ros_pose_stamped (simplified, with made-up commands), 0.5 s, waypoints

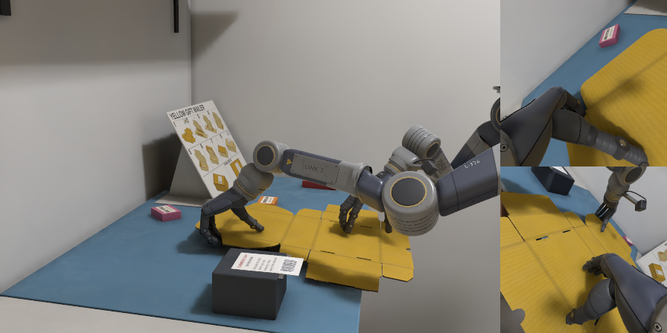R 424 -38 846, 6 1 -100, 91 40 6, 89, tips 15 -5 125, 21 99 126, 4 100 125, -12 100 122, -28 100 105. L 747 117 835, 3 0 -100, -100 2 -3, 59, tips 74 30 98, 20 -43 118, 5 -44 116, -11 -44 113, -24 -47 103. Base. Camera 431 1205 1253, 22 -95 -21, -97 -23 1
right_pose: {position: {x: 0.4241, y: -0.0381, z: 0.8465}, orientation: {x: 0.546, y: 0.837, z: 0.019, w: 0.022}}
right_gripper: {position: 0.0890}
right_thumb: {thumb_x: 0.0151, thumb_y: -0.0046, thumb_z: 0.1248}
right_index: {index_x: 0.0210, index_y: 0.0990, index_z: 0.1257}
right_middle: {middle_x: 0.0041, middle_y: 0.0997, middle_z: 0.1252}
right_ring: {ring_x: -0.0124, ring_y: 0.1002, ring_z: 0.1217}
right_little: {little_x: -0.0282, little_y: 0.0995, little_z: 0.1049}
left_pose: {position: {x: 0.7466, y: 0.1166, z: 0.8352}, orientation: {x: -0.701, y: 0.713, z: -0.010, w: 0.012}}
left_gripper: {position: 0.0589}
left_thumb: {thumb_x: 0.0742, thumb_y: 0.0301, thumb_z: 0.0976}
left_index: {index_x: 0.0200, index_y: -0.0434, index_z: 0.1180}
left_middle: {middle_x: 0.0052, middle_y: -0.0443, middle_z: 0.1165}
left_ring: {ring_x: -0.0109, ring_y: -0.0436, ring_z: 0.1128}
left_little: {little_x: -0.0235, little_y: -0.0471, little_z: 0.1032}
base: {forward: 0.0000, left: 0.0000, turn_left: 0.000}

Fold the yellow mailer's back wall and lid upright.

right_pose: {position: {x: 0.4261, y: -0.0314, z: 0.8305}, orientation: {x: 0.545, y: 0.837, z: -0.043, w: -0.009}}
right_gripper: {position: 0.0894}
right_thumb: {thumb_x: 0.0150, thumb_y: -0.0052, thumb_z: 0.1240}
right_middle: {middle_x: 0.0041, middle_y: 0.0998, middle_z: 0.1252}
right_ring: {ring_x: -0.0125, ring_y: 0.1001, ring_z: 0.1217}
right_little: {little_x: -0.0282, little_y: 0.0994, little_z: 0.1049}
left_pose: {position: {x: 0.7382, y: 0.1145, z: 0.8716}, orientation: {x: -0.692, y: 0.718, z: -0.057, w: 0.057}}
left_gripper: {position: 0.0585}
left_thumb: {thumb_x: 0.0743, thumb_y: 0.0297, thumb_z: 0.0978}
left_index: {index_x: 0.0206, index_y: -0.0430, index_z: 0.1176}
left_middle: {middle_x: 0.0052, middle_y: -0.0442, middle_z: 0.1165}
left_ring: {ring_x: -0.0109, ring_y: -0.0435, ring_z: 0.1127}
left_little: {little_x: -0.0237, little_y: -0.0475, little_z: 0.1033}
base: {forward: 0.0000, left: 0.0002, turn_left: 0.000}
